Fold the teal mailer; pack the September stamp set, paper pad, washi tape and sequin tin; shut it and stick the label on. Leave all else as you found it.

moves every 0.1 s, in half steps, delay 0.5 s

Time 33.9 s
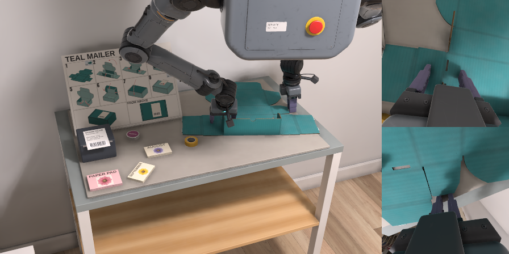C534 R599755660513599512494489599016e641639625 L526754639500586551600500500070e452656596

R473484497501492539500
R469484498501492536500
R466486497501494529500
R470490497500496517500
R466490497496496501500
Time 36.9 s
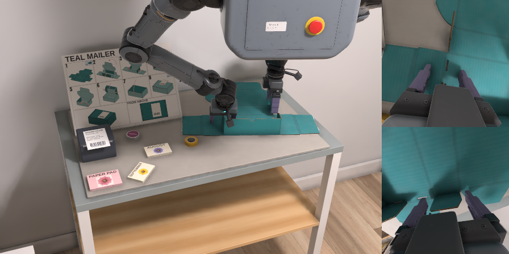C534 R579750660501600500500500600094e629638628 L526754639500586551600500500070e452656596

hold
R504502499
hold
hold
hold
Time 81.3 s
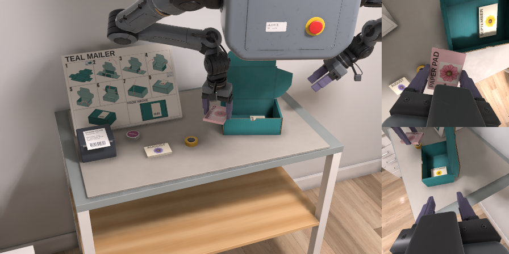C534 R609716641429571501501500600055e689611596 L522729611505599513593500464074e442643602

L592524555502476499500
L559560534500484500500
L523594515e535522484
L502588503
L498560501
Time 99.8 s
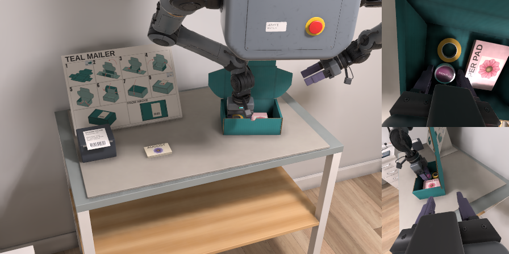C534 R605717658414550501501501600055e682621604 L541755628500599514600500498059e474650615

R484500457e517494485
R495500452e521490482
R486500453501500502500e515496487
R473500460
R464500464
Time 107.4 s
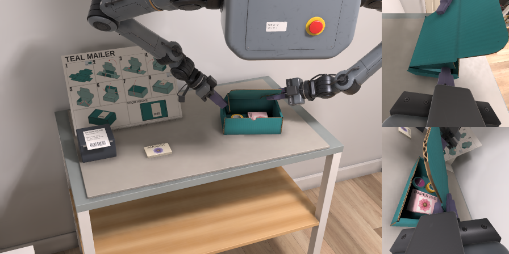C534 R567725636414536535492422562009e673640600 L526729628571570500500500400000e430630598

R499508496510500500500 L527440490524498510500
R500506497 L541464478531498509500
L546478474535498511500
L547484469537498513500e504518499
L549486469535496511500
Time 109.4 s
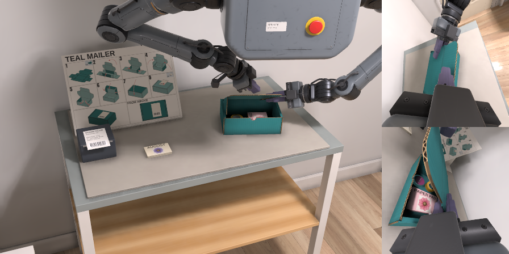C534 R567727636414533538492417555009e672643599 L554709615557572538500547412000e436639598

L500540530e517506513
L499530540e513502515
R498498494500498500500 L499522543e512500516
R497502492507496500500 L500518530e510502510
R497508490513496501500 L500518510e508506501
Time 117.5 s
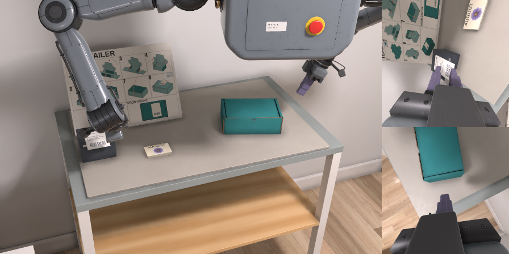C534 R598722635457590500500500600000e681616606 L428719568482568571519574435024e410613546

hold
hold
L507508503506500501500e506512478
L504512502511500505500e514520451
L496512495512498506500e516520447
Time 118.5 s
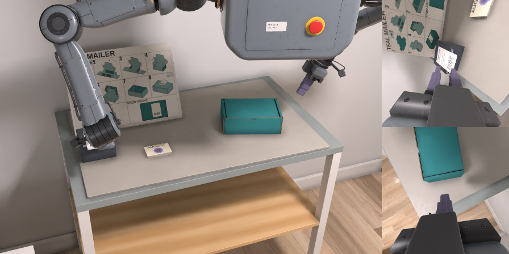C534 R598722635457590500500500600000e681616606 L422721565477561576519579442024e412616535

L496536498539498513500e594594405
L499538498542498514500e621610415
L497534502539500513500e634616443
L494528509533500511500e626606480
L493522515527498510500e615598513
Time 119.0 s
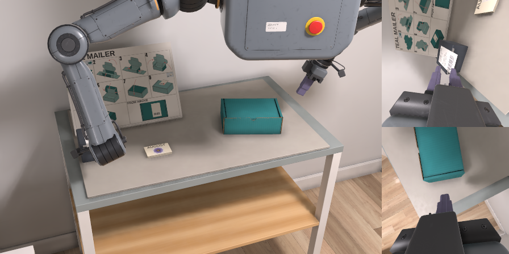C534 R597722635457590500500500600000e681616606 L421725565474546585514589456024e418624523

L491516521524498510500e613602544
L494516519516498505500e579570544
L495510521e523522515
L489500523e489494495
L487498527498500501476e484488492
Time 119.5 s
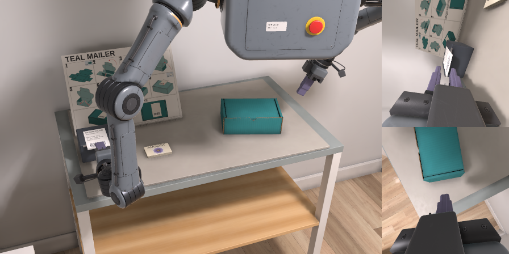C534 R598722635458591500500500600000e681616606 L420734566470510595503599490024e449652505

L494502522e490492493
Le497494492
L500500500
hold
hold
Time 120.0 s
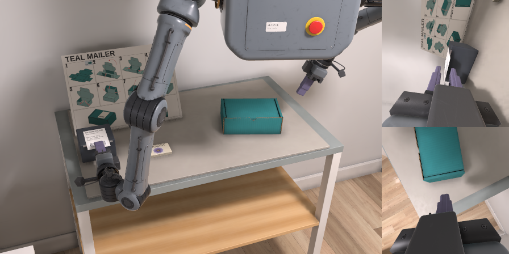C534 R597722635457590500500500600000e681616606 L418736572469500595500600500024e464665512

hold
hold
L498500501
Le504498495
hold
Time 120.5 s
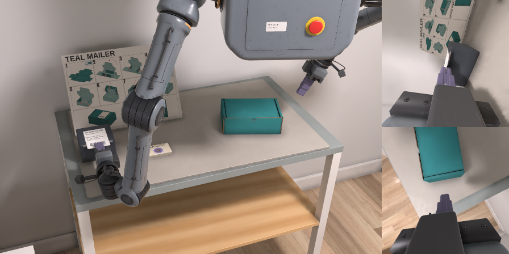C534 R598722635457590500500500600000e681616606 L417737574469500595500600500001e463664510

hold
L498500504e503498493
L500496500500500500500e502494489
L500492497e498492487
L503492493
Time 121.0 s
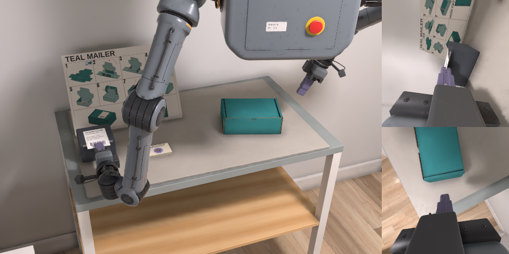C534 R598722635457590500500500600000e681616606 L417737574469500595500600500000e464664510

L505492489
L506482481
L507466475e492464459
L508458470e491456450
L509458469
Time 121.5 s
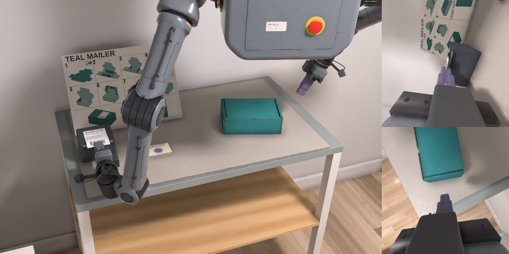C534 R598722636457590500500500600000e681616606 L417735574469500595500600500000e464662508

L508472480
L504488492
hold
hold
L541494519
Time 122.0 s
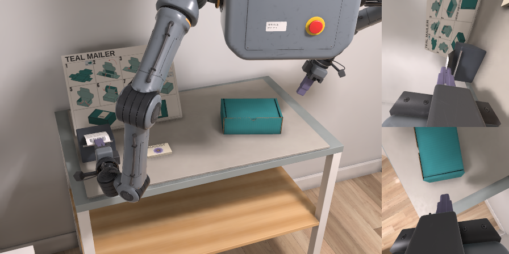C534 R598722635457590500500500600000e681616606 L419728568469500595500600500000e461655499

L583488539
L602488545
L601490543500502500500
L601492543500506500500
L599496544500508500500
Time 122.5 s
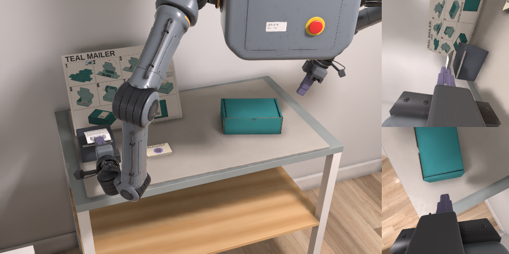C534 R597722635457590500500500600000e681616606 L421725567469500595499600500000e460651496

L600500546500508500500
L603502546502508499500
L602500545502508499500
L599500544500510500500
L599500544500510500500
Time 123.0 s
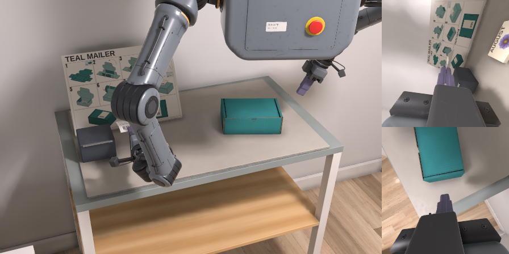C534 R598722635457590500500500600000e681616606 L448722579471500596500600499000e460649494

L602500545500508500500
L602502545500508500500
L602502545500510500500
L599500544500510500500
L601500543500508500500
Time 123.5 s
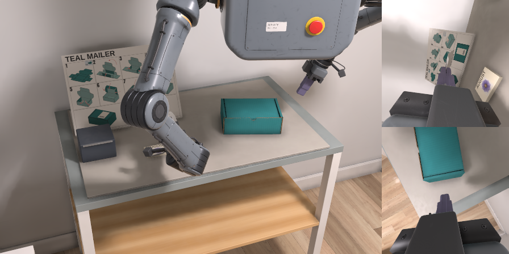C534 R598722635457591500500500600000e681616606 L473722590477500597500600500000e465655497

L602502545500508500500
L602502545500510500500
L599500544500510500500
L601500543500508500500
L602500545500508500500
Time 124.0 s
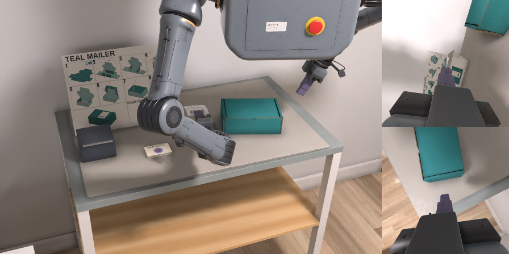C534 R597722635457590500500500600000e681616606 L504723603485500599500600500000e475663503

L602502545500508500500
L599502544498508501500
L597502541497508500500
L575508532499508498500
L548514522
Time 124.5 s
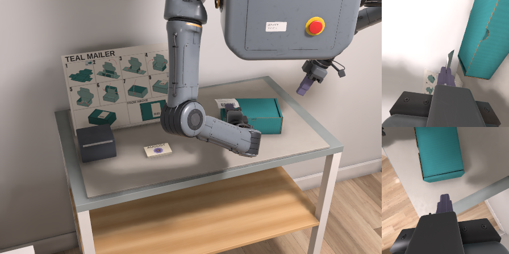C534 R597722635457591500500500600000e681616606 L532723615493499600500600501000e489671512

L521510509
L507504503
L500500500500502500500
hold
R494500502500500497500 L500502500
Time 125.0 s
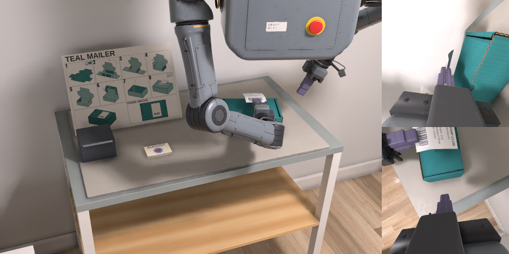C534 R598722635458591500500500600000e681616606 L556724626500500600500600500000e505675524

R459504512500500490500 L499512498497502500500
R420508526500502480500 L496522495496502501500
R399508531500502476500e386516595 L494528495493502500500
R399508531500502476500e373512590 L498530494490502500500
R402514529501502477500e368516573 L501530494486502501500
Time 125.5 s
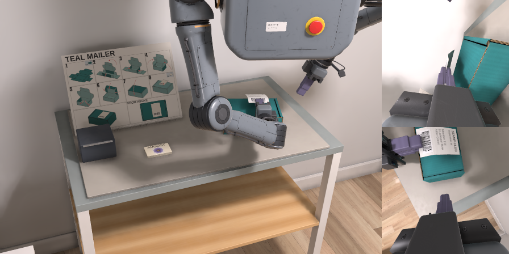C534 R597722635458591500500500600000e681616606 L558725626501500600500600500000e508676526

R402520522502500482500e368522553 L500528493481500501500
R403532513499500488500e380528532 L501518494487500499500
R413544506e397536515
R448540500502500499500e438530503
R484530499
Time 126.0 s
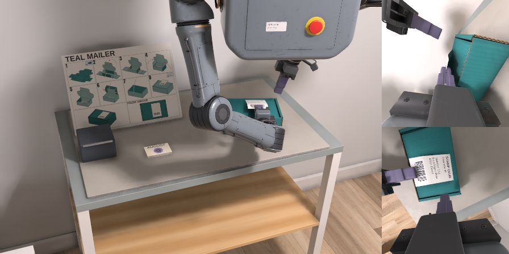C534 R575725642475597500502501600000e659620625 L558732625502506600500600494000e508676526

R503526500
R503522500 L500500500500500500512
R500514500 L497498500
L497498500
L497498500
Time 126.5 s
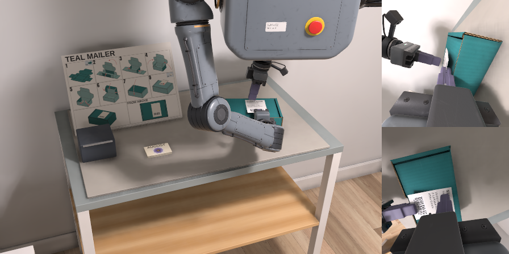C534 R555734645483598500502500600000e630628633 L558735624502514599500599486000e507676525

L497496500
L499498498
R499510498 L498498494
L498496480
L499494464
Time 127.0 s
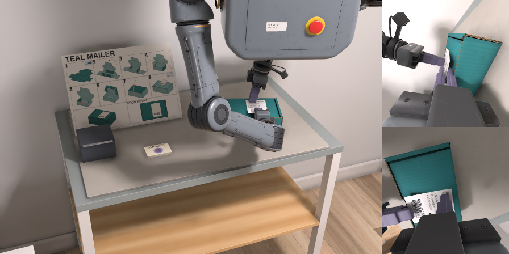C534 R555737645483599500502500600000e629630632 L558734625502513599500599487011e507676525

L498494457
L493492460498500501520
L465484466491500501500
L434472471486500501540e412488460
L418468473483500500540
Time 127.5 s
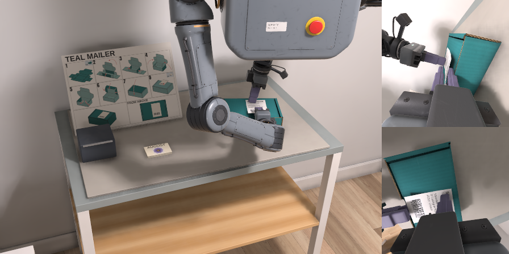C534 R555737645483599500502500600000e629630632 L558733622502514599500599486012e506675524

R499508498 L418468473480500500540
R499496498 L420468471480500500533
R499484491 L420468474483500500539
R499484461 L422468475483500500500
R500496436 L428470476483500500500
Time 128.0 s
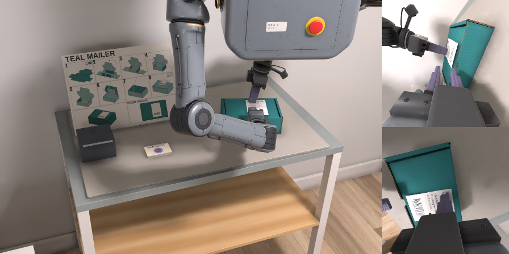C534 R555737645483599500502500600000e629630632 L548729612502522598499598478033e495672514

R501516447 L455482483
R502528482e495510496 L485494496497498500500
R504520502e492504499 L501498504500498500500
L501500502
hold
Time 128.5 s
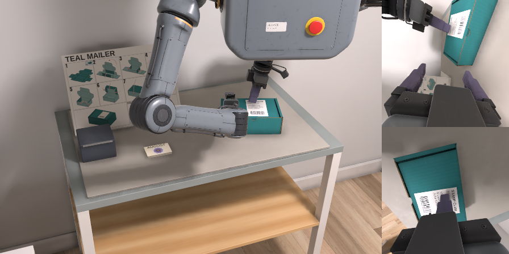C534 R555734640482598501502500600000e631629632 L526720605503539592499592461094e469663505

R502508503
R502494503
R500482497
R499482464500500500500
R499496434
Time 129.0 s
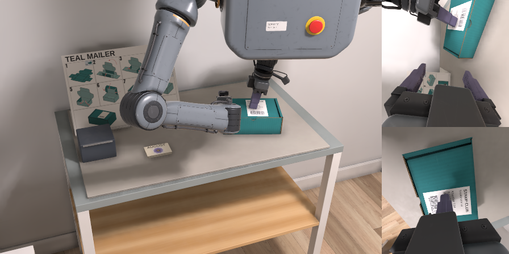C534 R555737635482598500502500600000e631631631 L523718604502542591499591458094e464659504

R498518447
R499530481
R500520500
hold
hold
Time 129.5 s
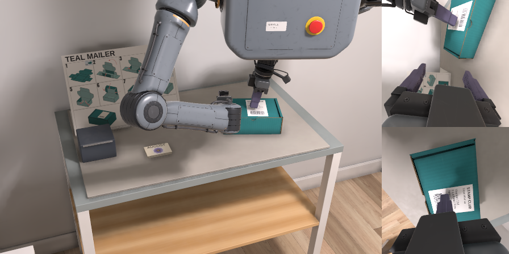C534 R555734630483598500502500600000e633631631 L523718604502542591499591458094e464659504

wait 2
R510472500501500502510e517480507
R525436497500500503527e537460510
R550432491500498503500e566456502
R573452484499498506540e588462485
R586464479499498506540
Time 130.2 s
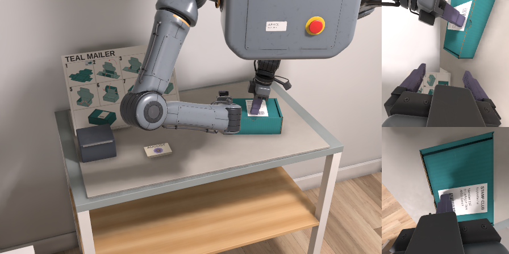C534 R554737625483599500502500600000e632634629 L523718604502542591499591458094e464659504

R590468481499498506540
R589470480499498506534
R589468480499498506540
R589468480499498506528
R583472482501498504500e583462430
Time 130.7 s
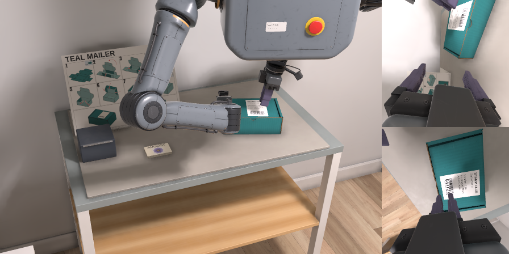C534 R565725623480598500501500600023e646626629 L522718604502542591499591458094e464660504

R549484489
hold
R498500501
hold
hold
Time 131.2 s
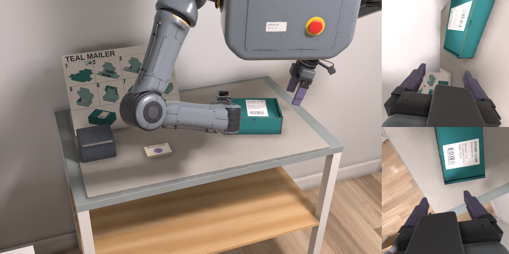C534 R590716617475597500499500600094e674616614 L523718604502542591499591458094e464660504

hold
hold
hold
hold
hold
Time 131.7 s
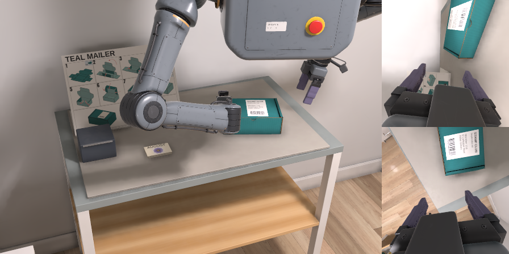C534 R596714616474597500499500600094e680613608 L523718604502542591499591458094e464660504

hold
hold
hold
hold
hold
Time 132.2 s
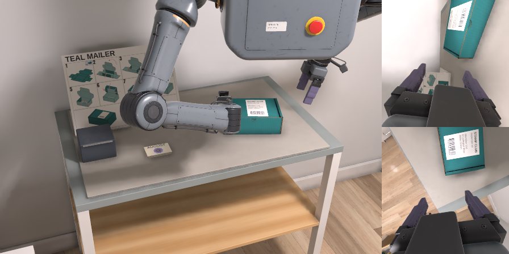C534 R596714616474597500499500600094e680613608 L523718604502542591499591458094e464660504

hold
hold
hold
hold
hold
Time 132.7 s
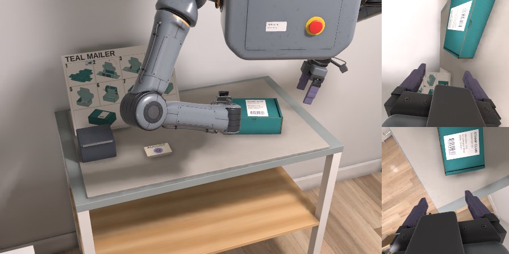C534 R596714616474597500499500600094e680613608 L523718604502542591499591458094e464660504

done
